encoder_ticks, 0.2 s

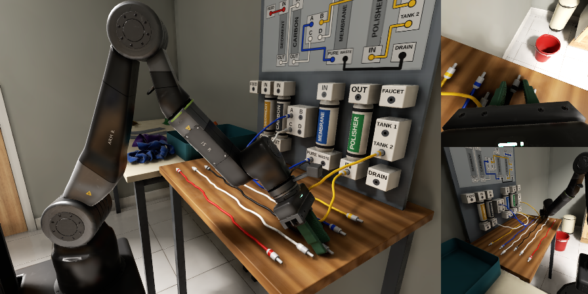R joints 26 32 106 -71 23 98, 509 -336 816, 31 -56 -77, -88 -47 0, 34. Torso joints 273. Base. Camera 95 -628 1171, 47 83 -29, 87 -50 -1
2345,2407,3257,1238,2311,3168,34,273,0,0,2048

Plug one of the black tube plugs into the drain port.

2346,2408,3257,1236,2310,3170,0,273,0,0,2048
